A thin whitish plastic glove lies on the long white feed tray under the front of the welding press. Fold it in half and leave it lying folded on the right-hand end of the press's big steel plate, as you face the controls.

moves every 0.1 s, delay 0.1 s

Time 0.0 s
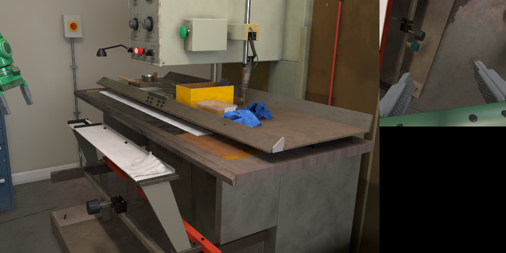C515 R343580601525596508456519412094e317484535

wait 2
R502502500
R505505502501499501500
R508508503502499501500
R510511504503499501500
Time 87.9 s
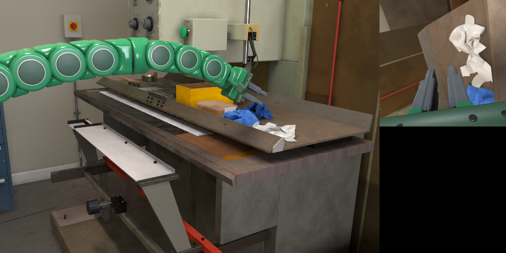C515 R560556544580549535455587480033e445519491

R491485463496505511540
R491486462496506511533
R492489465496505511532
R494491472496504509500
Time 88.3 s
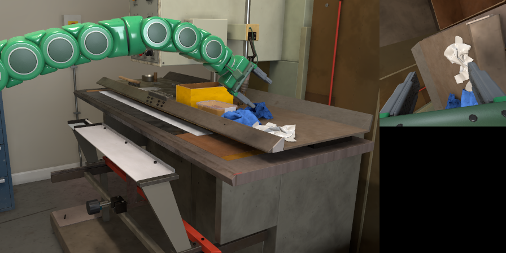C515 R556550529573562527441578480091e444509484

R496495482497503506500
R498497492
hold
hold
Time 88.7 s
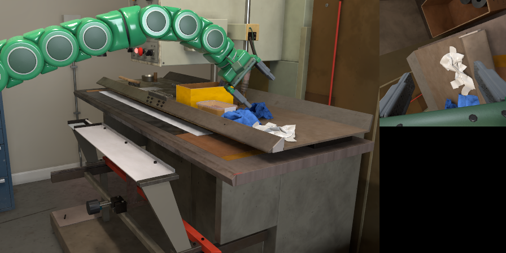C515 R555548524571567523436574479094e445508483

hold
hold
hold
hold
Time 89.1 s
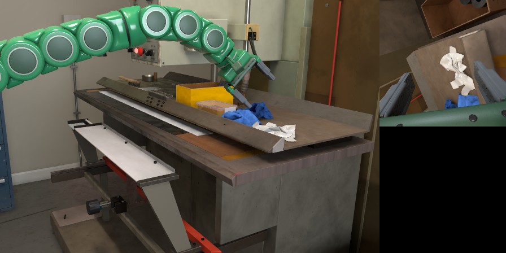C515 R555549524571567523436574479094e445508483

hold
R500500500
hold
hold
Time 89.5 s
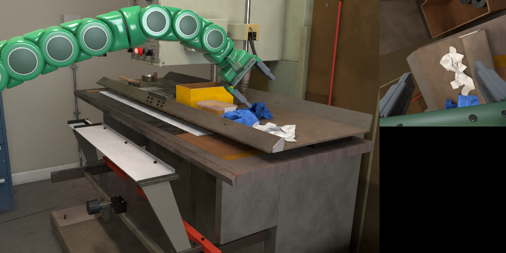C515 R555549524571567523436574479094e445508483

done
